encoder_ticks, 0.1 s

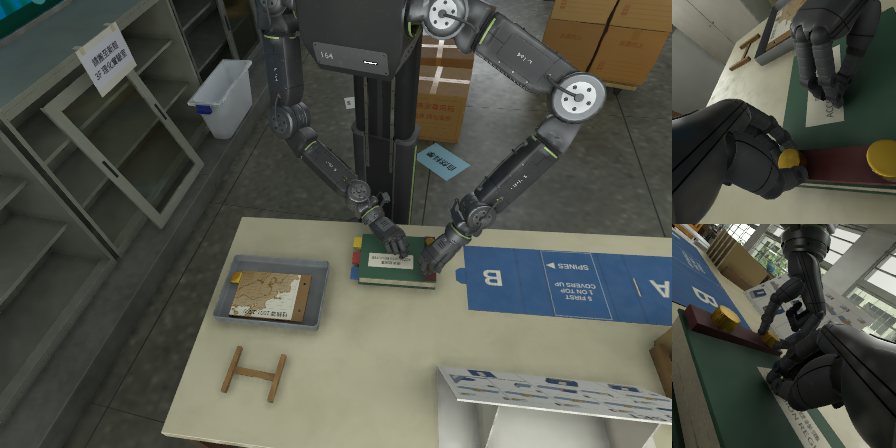R joints 19 -1 -81 64 -61 -9 84, 329 231 826, 23 45 -86, 39 77 51, 0, tips 14 40 102, 21 44 105, 5 42 104, -8 35 51, -18 34 46. L joints 22 72 -78 100 28 -8 29, 345 316 839, 0 0 -100, -80 60 0, 15, tips 17 -25 104, 19 -53 105, 3 -51 104, -8 -35 48, -18 -35 43. Torso joints 888. Base. Camera 942 423 1720, -55 -35 -76, -45 89 -8
2264,2039,1131,2772,1357,1947,3007,0,14,40,102,21,44,105,5,42,104,-8,35,51,-18,34,46,2301,2870,1157,3191,2368,1962,2374,15,17,-25,104,19,-53,105,3,-51,104,-8,-35,48,-18,-35,43,888,0,0,2048

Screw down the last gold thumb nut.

2256,2032,1144,2754,1341,1960,3012,0,13,42,102,19,39,104,5,36,103,-8,35,51,-17,34,46,2640,2856,763,3163,2491,2055,2260,0,13,-51,92,18,-40,100,4,-42,100,-8,-36,47,-18,-34,43,887,0,0,2048
